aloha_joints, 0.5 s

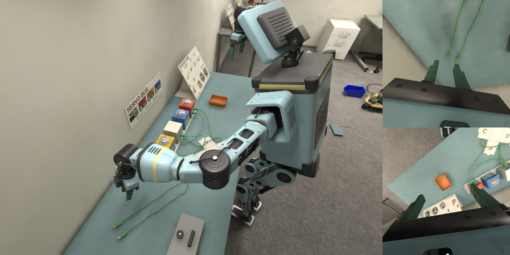R joints 127 33 -69 102 -67 115 -103, 406 -150 438, 0 0 -100, 0 100 0, 110. L joints 82 90 -68 71 79 -77 59, 368 763 167, 6 24 -97, -97 25 0, 36. Torso joints 463. Base. Camera -84 908 914, 45 -57 -69, -79 -62 0
[1.427, 1.566, -1.194, 1.240, 1.382, -1.336, 1.025, 0.33, 2.221, 0.579, -1.206, 1.789, -1.163, 2.012, -1.790, 1.00, 0.463, 0.000, 0.000, 0.000]

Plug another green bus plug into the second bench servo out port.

[1.427, 1.570, -1.194, 1.249, 1.382, -1.337, 1.030, 0.33, 2.221, 0.583, -1.205, 1.793, -1.161, 2.012, -1.789, 1.00, 0.463, 0.003, 0.059, 0.000]
